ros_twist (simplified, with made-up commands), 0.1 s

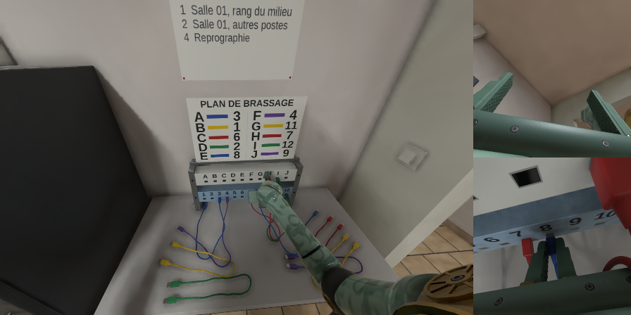R 558 -352 914, 60 -22 -77, -35 -94 -1, 13. L 218 349 1302, 0 -14 99, -90 -44 -6, 110. Base. Head -25 32. Camera 123 -37 1467, 77 -36 -53, -42 -91 0

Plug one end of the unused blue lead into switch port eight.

right_twist: {linear: {x: 0.018, y: -0.008, z: 0.001}, angular: {x: 0.00, y: 0.00, z: 0.00}}
right_gripper: {position: 0.000}
left_twist: {linear: {x: 0.000, y: 0.000, z: 0.000}, angular: {x: 0.00, y: 0.00, z: 0.00}}
left_gripper: {position: 0.110}
cmd_vel: {linear: {x: 0.000, y: 0.000}, angular: {z: 0.00}}
head: {pan: 0.00, tilt: 0.00}
